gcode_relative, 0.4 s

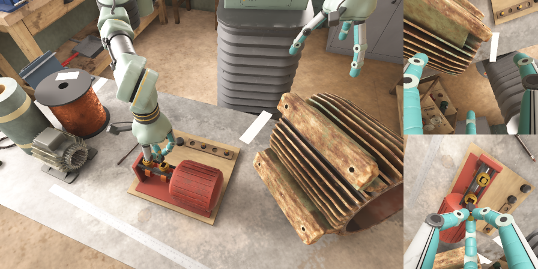R 623 -253 216, 1 0 -100, -98 21 -1, 6, tips 0 -11 146, 10 5 146, -9 5 147. L 417 147 418, 0 0 -100, 0 -100 0, 142, tips 0 82 147, 71 -41 147, -71 -41 147. Camera 964 -51 768, -59 -14 -79, -16 99 -5

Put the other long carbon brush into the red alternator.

T1 G91 G1 X0.8 Y-1.1 Z-19.7 A2.7 B1.0 C5.9 S0.0
